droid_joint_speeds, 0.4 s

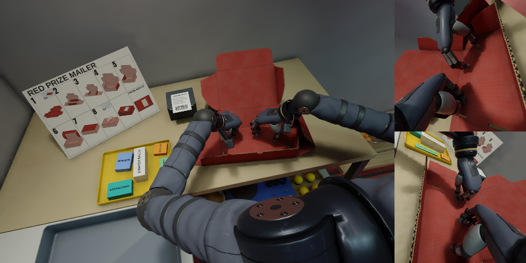R joints 35 18 -53 95 32 -66 13, 519 3 30, -1 0 -100, 75 66 -1, 51, tips 15 14 124, 21 80 125, 4 81 125, -12 81 122, -28 83 109. L joints 42 34 -57 84 69 -47 -42, 579 114 18, 22 0 -98, -33 94 -7, 0, tips 13 -41 124, 21 -48 124, 4 -50 125, -13 -51 122, -28 -53 109. Torso joints 730. Base. Camera 7 307 739, 66 -8 -75, -26 -96 -13

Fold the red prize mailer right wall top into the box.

[-0.08, -0.01, -0.03, -0.12, -0.05, 0.16, -0.04, 0.46, 0.000, 0.000, 0.000, 0.000, 0.000, 0.000, 0.000, 0.000, 0.000, 0.000, 0.000, 0.000, 0.000, 0.000, 0.000, 0.19, 0.09, 0.06, 0.36, -0.08, -0.31, 0.37, 1.00, 0.001, -0.001, 0.000, 0.000, -0.004, 0.001, 0.001, -0.005, -0.001, 0.000, -0.005, 0.000, 0.000, -0.003, 0.000, 0.001, 0.000, 0.000, 0.000]
